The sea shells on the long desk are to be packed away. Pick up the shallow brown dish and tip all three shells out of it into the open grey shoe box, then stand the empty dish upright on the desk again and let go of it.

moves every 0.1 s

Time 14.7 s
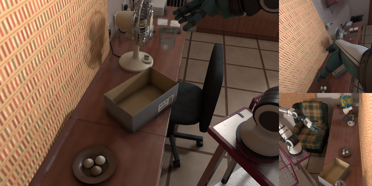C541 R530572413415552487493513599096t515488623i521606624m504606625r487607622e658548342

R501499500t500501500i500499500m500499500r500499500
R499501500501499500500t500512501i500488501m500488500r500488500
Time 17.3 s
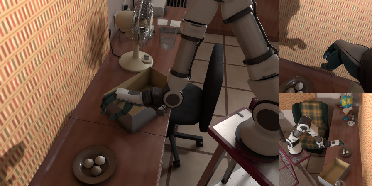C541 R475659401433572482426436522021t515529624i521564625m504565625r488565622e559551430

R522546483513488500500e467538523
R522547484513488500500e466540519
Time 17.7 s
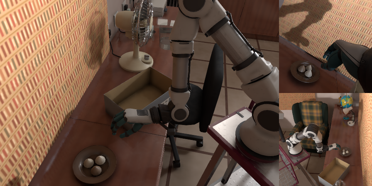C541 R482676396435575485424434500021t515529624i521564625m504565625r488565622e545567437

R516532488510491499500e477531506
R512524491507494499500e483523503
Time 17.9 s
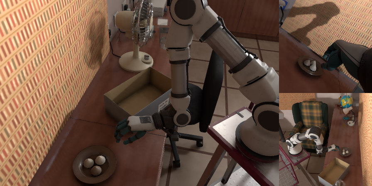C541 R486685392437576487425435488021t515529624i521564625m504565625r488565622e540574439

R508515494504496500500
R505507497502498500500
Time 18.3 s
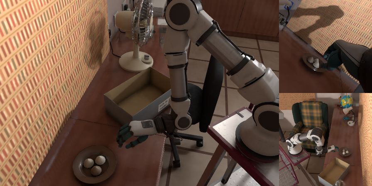C541 R488688391437577487425436485021t515529624i521564625m504565625r488565622e537578439

R501498500
hold
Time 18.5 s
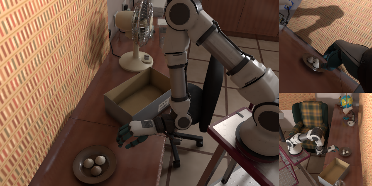C541 R488688391437577487425436485021t515529624i521564625m504565625r488565622e537578439

hold
hold
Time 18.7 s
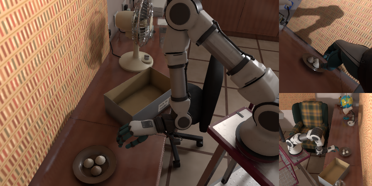C541 R488688391437577487425436485021t515529624i521564625m504565625r488565622e537578439

R502497500
R502496500
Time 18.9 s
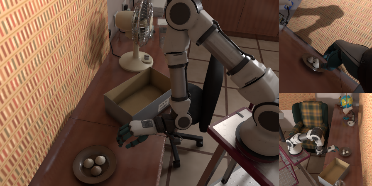C541 R488688392437577487425436485021t515529624i521564625m504565625r488565622e537578439

hold
hold
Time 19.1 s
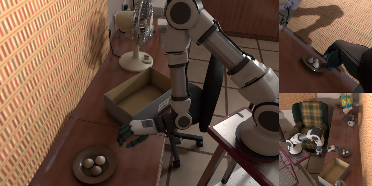C541 R488688392437577487425436485021t515529624i521564625m504565625r488565622e537577439

R501499499
R500503499500500501500
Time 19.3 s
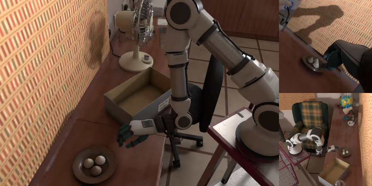C541 R488688391437577487425436485021t515529624i521564625m504565625r488565622e537577439

R499508498500500502500
R496517497499500504500
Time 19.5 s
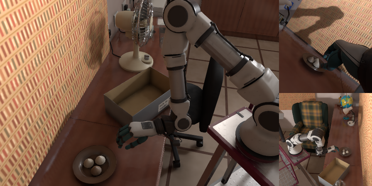C541 R487690391436575487426434485021t515529624i521564625m504565625r488565622e535580439

R494524496499500505500
R493528496499500506500
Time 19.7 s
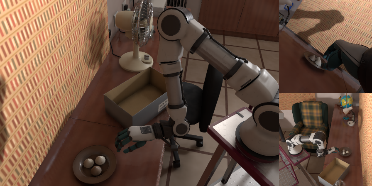C541 R485696390433573486429432485021t515529624i521564625m504565625r488565622e531588441

R493528495499500506500
R491524495499500505500
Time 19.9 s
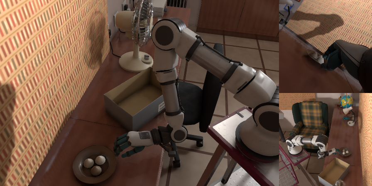C541 R483702389430570486432429486021t515529624i521564625m504565625r488565622e527598442

R490516496499500503500
R489509496
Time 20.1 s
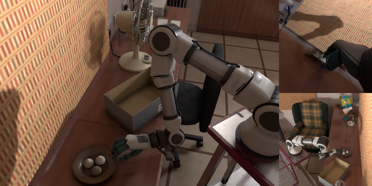C541 R481705389429568485433427486021t515529624i521564625m504565625r488565622e525604442

R489503497
R489500497
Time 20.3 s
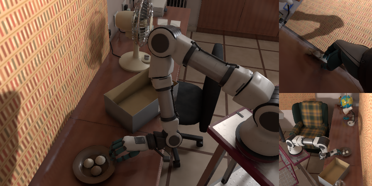C541 R478706388429568485433427486021t515529624i521564625m504565625r488565622e524605441

R489498497
R490498497
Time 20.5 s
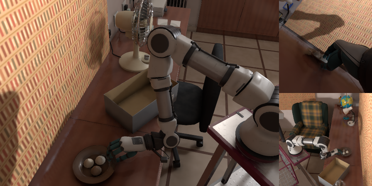C541 R476706387429569485433427486020t515529624i521564625m504565625r488565622e524605440

R490498498e500501500
R493498498
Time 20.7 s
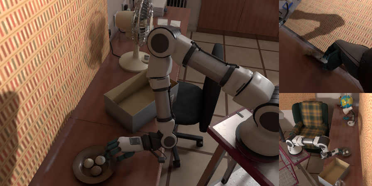C541 R474706387429568485433427486021t515529625i521564625m504565625r488565622e524604440

R496498499
R498498499
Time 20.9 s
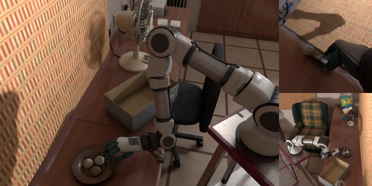C541 R473706387429569485433427486021t515529625i521564625m504565625r488565622e524604440

hold
hold
